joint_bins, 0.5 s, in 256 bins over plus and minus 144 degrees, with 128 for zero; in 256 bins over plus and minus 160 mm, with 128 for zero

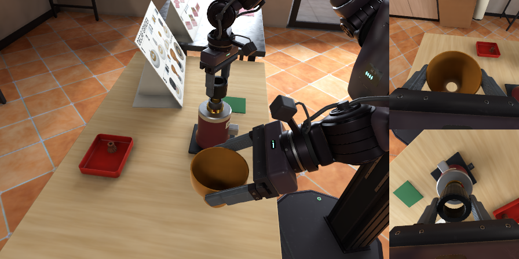R joints 134 20 -130 91 -68 40 -158, 524 -131 215, 0 0 -100, 74 68 0, 59. L joints 121 70 -108 117 -46 -14 -62, 604 229 283, 79 -24 -56, -29 -96 0, 94. Torso joints 661. Base. Camera 693 513 641, -12 -74 -67, -99 15 2

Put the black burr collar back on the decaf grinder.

128 128 128 128 128 127 128 113 128 128 128 128 128 128 128 205 128 128 128 128
